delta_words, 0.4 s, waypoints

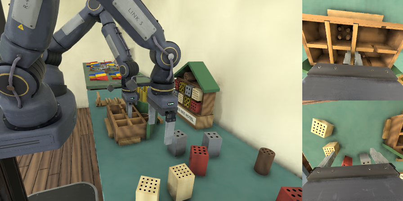R 36 264 456, 0 100 0, -37 0 93, 110. L -92 361 749, 0 100 0, -37 0 93, 9. Base. Camera 1201, 2 35 94, 100 -4 0

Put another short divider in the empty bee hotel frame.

R right 0 L down 1 tipaway 0 open 15 B500500500
